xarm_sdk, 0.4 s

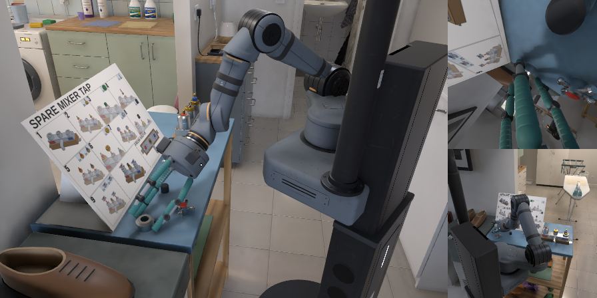R 261 464 32, -4 84 -55, 3 -55 -84, 62. Base. Camera -286 796 563, 58 -64 -50, -73 -68 2
arm.set_servo_cartesian([261.0, 463.6, 32.3, -123.2, 0.0, 3.0])
arm.set_gripper_position(410)
base.move(0.0, 0.0, 0.0)

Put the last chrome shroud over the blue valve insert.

arm.set_servo_cartesian([261.0, 463.4, 32.3, -123.2, 0.0, 2.9])
arm.set_gripper_position(317)
